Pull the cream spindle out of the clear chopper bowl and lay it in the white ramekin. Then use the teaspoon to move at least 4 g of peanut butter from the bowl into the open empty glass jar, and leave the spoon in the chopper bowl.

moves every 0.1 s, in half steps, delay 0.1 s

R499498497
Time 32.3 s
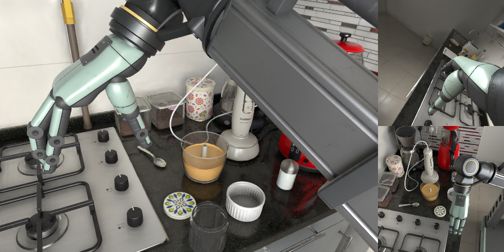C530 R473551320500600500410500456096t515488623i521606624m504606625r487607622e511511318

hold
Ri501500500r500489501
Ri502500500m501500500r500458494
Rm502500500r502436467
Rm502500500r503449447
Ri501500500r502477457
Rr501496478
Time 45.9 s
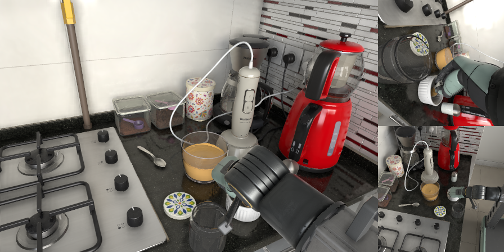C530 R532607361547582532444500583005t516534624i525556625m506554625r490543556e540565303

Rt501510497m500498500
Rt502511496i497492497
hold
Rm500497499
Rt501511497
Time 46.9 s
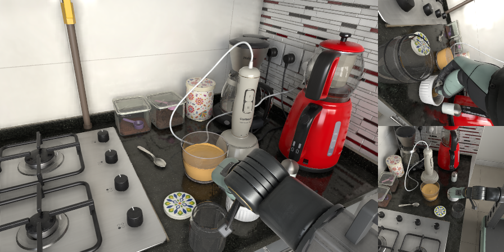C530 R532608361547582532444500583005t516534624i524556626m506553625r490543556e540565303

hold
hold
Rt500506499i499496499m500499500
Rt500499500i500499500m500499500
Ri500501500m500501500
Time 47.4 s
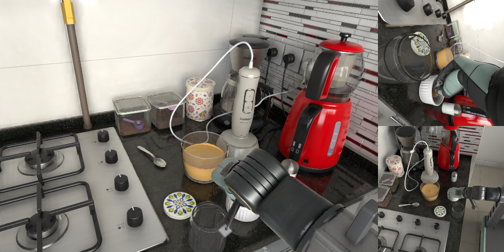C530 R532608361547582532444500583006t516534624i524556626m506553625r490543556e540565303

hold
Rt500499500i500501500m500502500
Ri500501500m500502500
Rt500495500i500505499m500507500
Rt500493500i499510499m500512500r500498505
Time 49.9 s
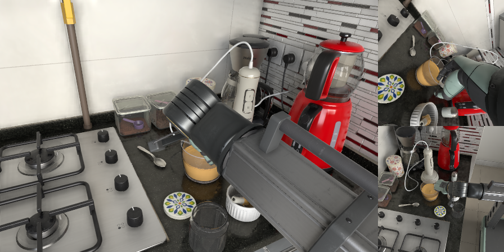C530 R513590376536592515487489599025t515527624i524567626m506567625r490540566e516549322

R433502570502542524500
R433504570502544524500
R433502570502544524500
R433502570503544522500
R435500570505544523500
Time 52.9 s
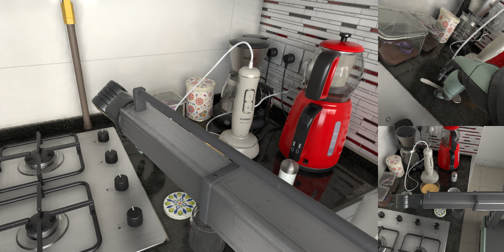C530 R472618417495600506575500567025t515527624i524567626m506567625r490540566e473568373

R499512497
R501512498
R501514498
R501512498
R499498497m501500501
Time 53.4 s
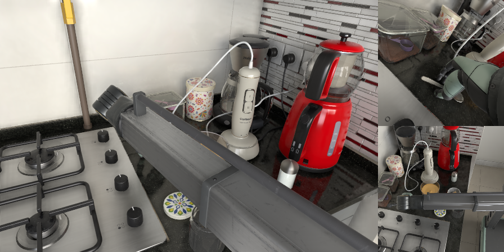C530 R472621417495600506575500567025t515527624i524567626m506567624r490540566e473570373

hold
hold
Rm500501501
R499498497
hold
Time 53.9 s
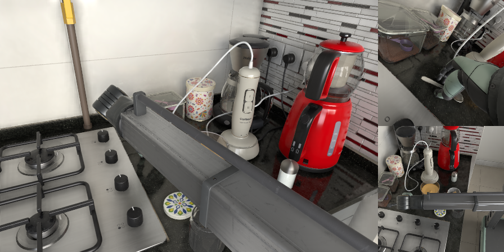C530 R472620417495600506575500567025t515527624i524567626m507566625r490540566e473570373

R499498497
R494498494498496499500m500501501
R489496488496492499500
R481496481493484495500
R476498477492476493500
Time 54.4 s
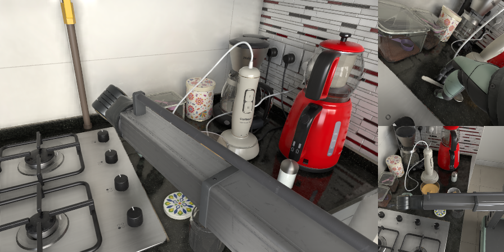C530 R472620417495600505573500568025t515527624i524567626m506568626r490540566e472570373

R477498475488468487500
R480496478487464483500
R486494485487468483500m500500499
R494490494490474486500
R501490503m500500499
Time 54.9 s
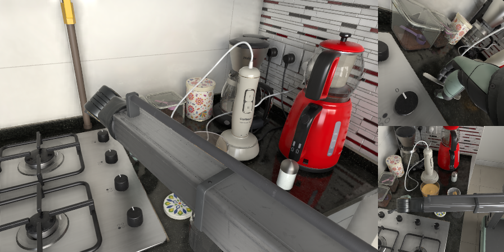C530 R468620412504600497558500581025t515527624i524567626m506567626r490540566e469569370

R504490506
R504492506
hold
hold
hold
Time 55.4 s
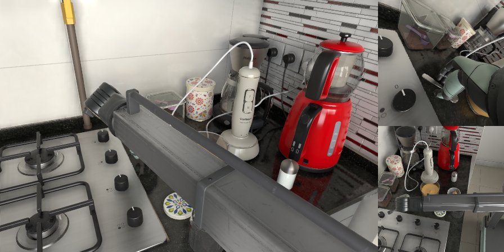C530 R469619413508600495553500585025t515527624i524567626m506567625r490540566e470568371

hold
hold
hold
R501498498
hold
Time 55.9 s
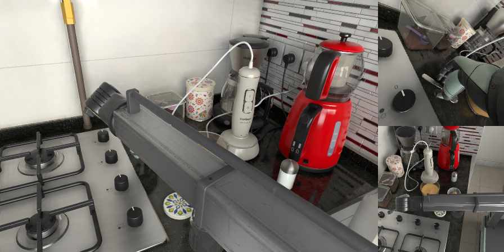C530 R469619413507600495553500585025t515527624i524567626m506567625r490540566e470568371

hold
hold
R501498498501502498500
R500498500501504498500
R501498503501506498500
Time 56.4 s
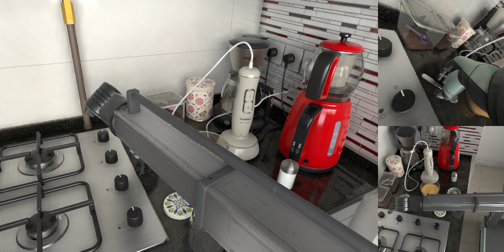C530 R469619413508600495553500585025t515527624i524567626m506567625r490540566e470568371

R501498503
R502502501500504500500
R500508500
R499512497
R499512497
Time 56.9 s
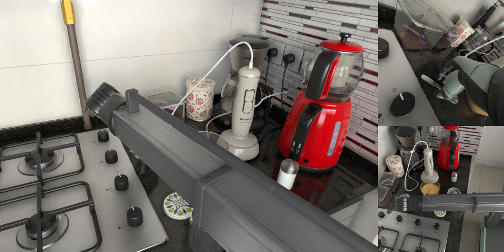C530 R469619414508600495556500583025t515527624i524567626m506567625r490540566e469568372

R499512497
R499498497
hold
hold
hold
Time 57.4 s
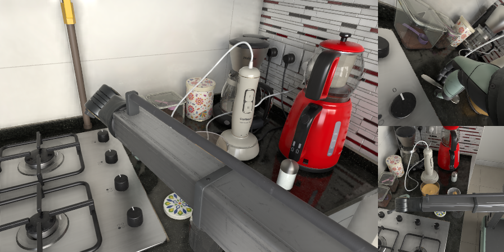C530 R469620414508600495556500583025t515527624i524567626m506567625r490540566e469569372

hold
hold
R498498499i499499499
R496498501500498500500
R495498502
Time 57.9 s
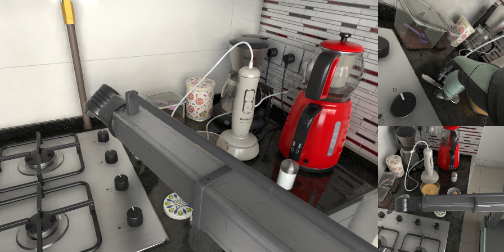C530 R469620414508600495556500583025t515527624i524567625m506567625r490540566e469569372

hold
Ri501501501
hold
hold
Rt500504500i500498500m500497500
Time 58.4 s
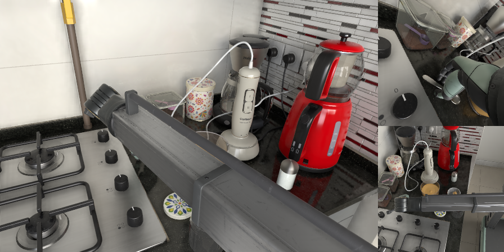C530 R469620415508600495555500584025t515527624i524567625m506567625r490540566e469569373

Rt500505500i500494500m500496500
Rt500505500m500496500
Rt500504500i500494500m500495500
Rt500504500i500494500m500496500
Rt500504500i500494500m500495500
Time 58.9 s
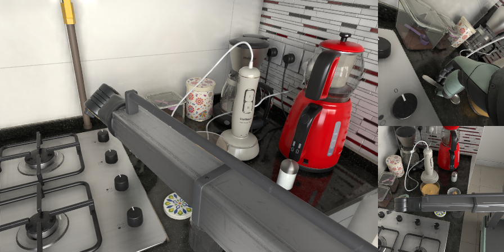C530 R469620415508600495555500584015t515532624i524561626m506563625r490540566e469569373

Rt500504500i500493499m500495500
Rt500505500m500495500
Rt499500500i499499499m500495500
Rt500500499m500495500
Rt500507498i499496499m500499499
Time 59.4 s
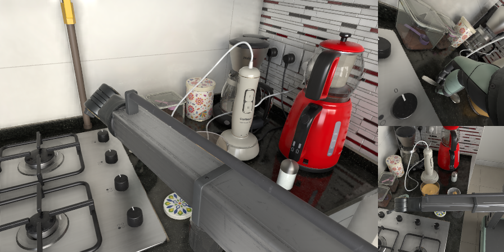C530 R469620415508600495555500583006t515534625i524556626m506556625r490540566e469569373

Rt501514496i499494498m500498498r500500498
Rt502520494i499491498m499495497r500500497
Ri498491497m499493497
Rt502517494m499492496r500500497
R499498497i497490496r500500497
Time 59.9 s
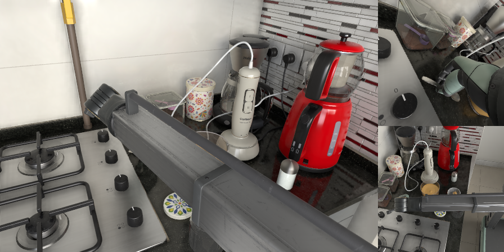C530 R469620415508600495555500584004t515537624i524556626m506556626r490540563e469569373

R499496497
R499492497r500501497
R499482497501498498500
R501468498501496498500
R501452498500490500500t503516494r500501497
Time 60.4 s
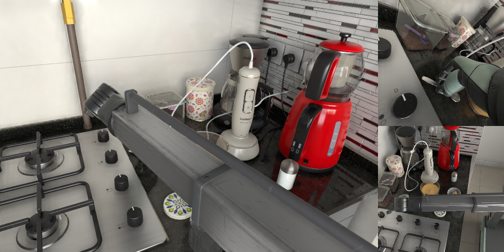C530 R469620415508600495555500584004t514536625i523555626m506556625r490541559e469569373

R499436497500480500500
R499420497500472500500
R499412496500464500500
R499406497500462500500
R499408497500460500500
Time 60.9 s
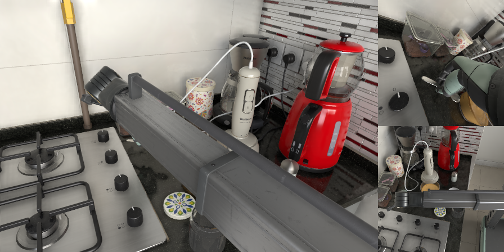C530 R469607415509599496543500590004t515536624i523555626m506555625r490542556e472558371

R499418497500466500500
R499438496500474500500
R499458497500482500500
R499478497
hold
